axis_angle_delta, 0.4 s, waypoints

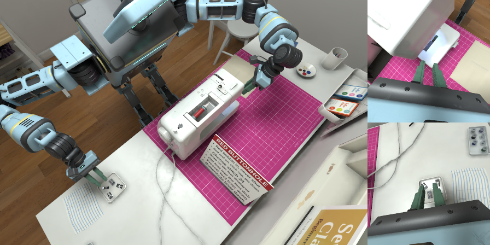R 407 -474 107, 65 2 -76, 4 -100 1, 21. L 540 216 199, -29 -40 -87, -46 86 -24, 20. Base. Camera 728 -285 896, -33 26 -91, 67 74 -3

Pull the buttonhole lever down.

right position: 0.0 0.0 0.0
left position: -1.5 0.0 -2.8; rotation: -0.44 0.48 0.76 28.8
base: 0.0 0.0 0.0
